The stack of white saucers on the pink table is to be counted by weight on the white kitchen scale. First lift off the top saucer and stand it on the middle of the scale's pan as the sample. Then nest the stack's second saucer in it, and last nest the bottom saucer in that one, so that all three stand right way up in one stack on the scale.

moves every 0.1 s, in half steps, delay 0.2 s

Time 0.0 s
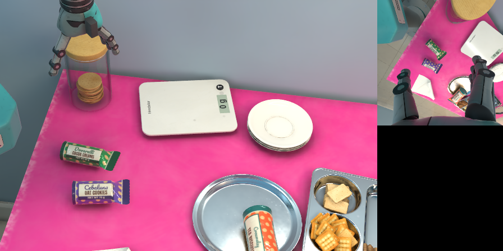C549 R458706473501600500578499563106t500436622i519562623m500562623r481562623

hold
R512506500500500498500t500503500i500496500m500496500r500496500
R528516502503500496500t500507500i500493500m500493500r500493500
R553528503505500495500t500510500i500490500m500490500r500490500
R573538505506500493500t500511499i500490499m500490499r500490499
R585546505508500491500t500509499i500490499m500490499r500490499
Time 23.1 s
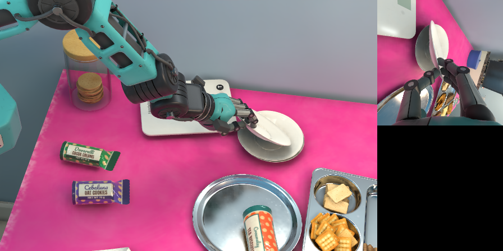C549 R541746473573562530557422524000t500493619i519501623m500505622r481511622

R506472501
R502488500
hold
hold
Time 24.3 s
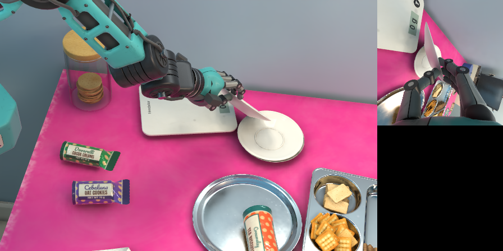C549 R530736482565562544552422535000t500493619i519501624m500506622r481511622

R435516548502468500500
R440520543502470500500
R445528538502472500500
R451534529500476500500
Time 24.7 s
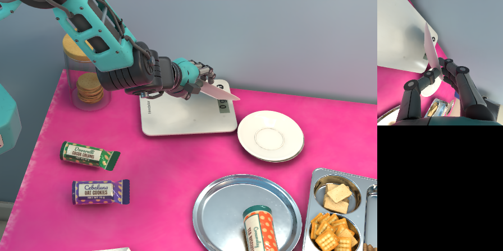C549 R515739493552562559541422547000t500493619i519501624m500506622r481511622

R462538506498484502500
R473540484493494505500
R483542476490498508500
R486542479488500508500
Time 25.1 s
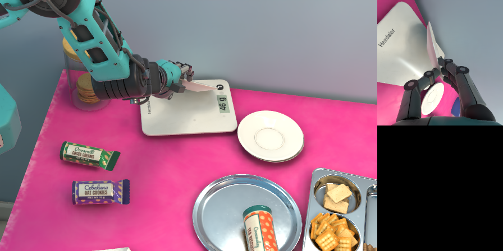C549 R505746499541563566533422554000t500493619i519501624m500505622r481511622

R490534481486500509500
R491528486486500509500
R494524491486500509500
R495522493486500507500
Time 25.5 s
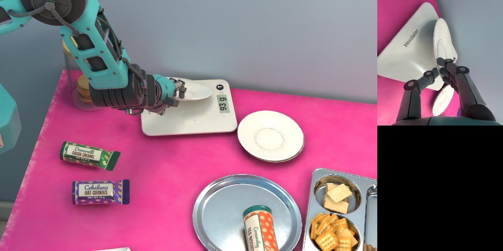C549 R501754494537570561537429560000t500492620i519501624m500505622r481510621

R497518495489500506500
R497516495491500506500t500507497r500499500
R497516495491500506500t500506498i500493497m500498500r500501501
R498512498493500505500t500508497
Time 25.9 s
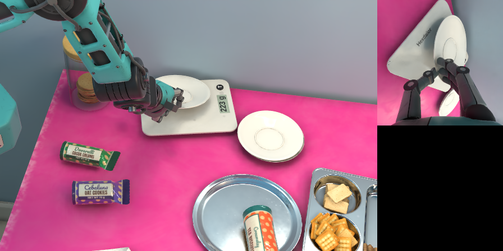C549 R500759493533577554540437566000t500491620i519501624m500504621r481509621

R498506500495500503500t500510496i500492496m500497499r500499500
Rt500512494i500491496
hold
R500502500m500496498r500498499
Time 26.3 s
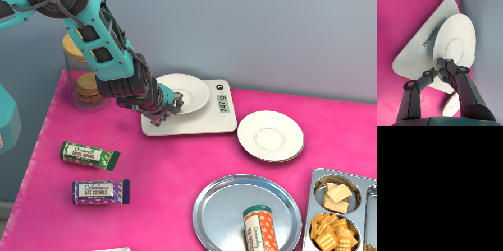C549 R500761492530581550543441569000t500490621i519502624m500504622r481510622

hold
hold
R500500500t500506497i500495498m500498499r500499500
R500498500t500499500i500499500m500500501r500500501
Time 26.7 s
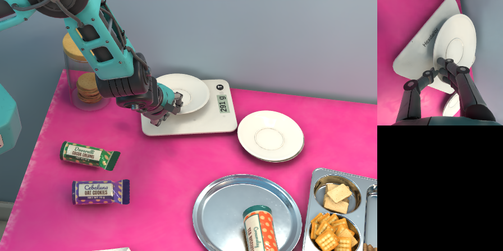C549 R500762492530581550543441569000t500490621i519502624m500504622r481510622

R500496500i500501500m500501500r500501500
R500496498
R497496495t500500499i500501500m500502500r500502500
R496496491t500499500i500502500m500502500r500502500
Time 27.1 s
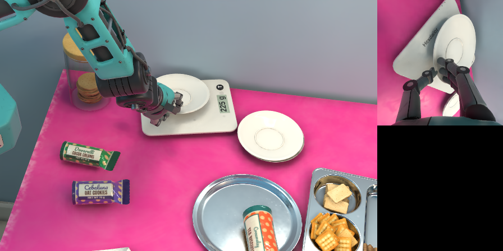C549 R500761492530581550543442569002t500488622i519502624m500504622r481510622

R494496491t500495499i500505499m500506500r500506500
R494496489t500490500i500511499m500511501r500510501
R492494488t500486500i500516499m500514501r500513501
R491494484t500486500i500518499m500515501r500514501
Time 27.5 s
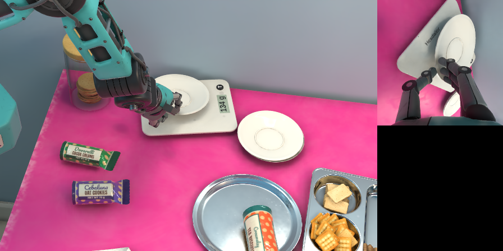C549 R499761490530581550543442569006t500486622i519505624m500507622r481512622

R490492481t500488500i500516500m500514501r500514501
R488486481t500493500i500511500r500509500
R489474483493500505500t500497500m500506500r500504500
R495468485486500509500
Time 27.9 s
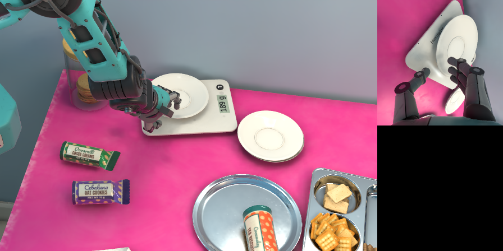C549 R497759487530581550543442569035t500472622i519523623m500523623r481527623

R515472485481508514500r500498500
R541480482480518516500
R558490485483526515500r500498500
R570500488485530515500
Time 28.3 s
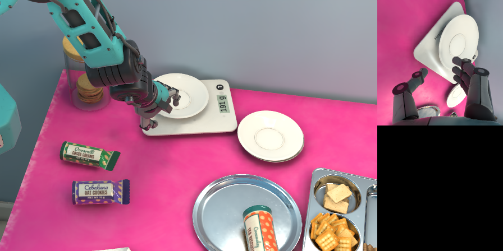C549 R497754483526587542548450573044t500470622i519528623m500528623r481531623

R574506489487530514500r500499500
R574506487489530514500
R574506487487532514500
R574506489487532514500
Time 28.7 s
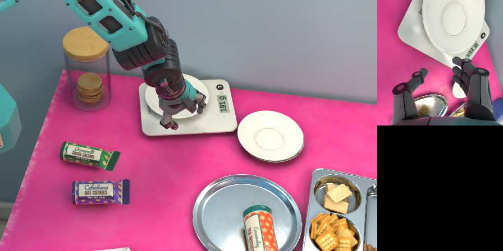C549 R511753480523593527566464566044t500470622i519528623m500529623r481529623

R576506489487530514500
R576508487487530512500
R578518488488526510500
R577526485490522510500
